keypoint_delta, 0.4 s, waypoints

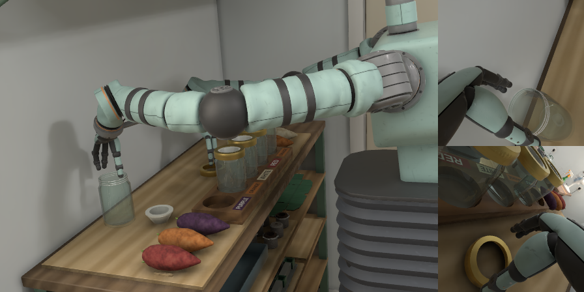R -64 481 1443, 0 100 0, 15 0 -99, 81, tips 13 -10 103, 18 88 104, 3 89 106. L -290 394 1152, 0 100 -1, 62 -1 -78, 81, tips 12 8 104, 18 -86 105, 4 -87 106. Base. Camera 539, -3 30 95, 100 9 0

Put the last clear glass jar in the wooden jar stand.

R500500500t500500500i500501500m500500500 L500523500486499517514499481t500486501i500511500m500512500 B500500500
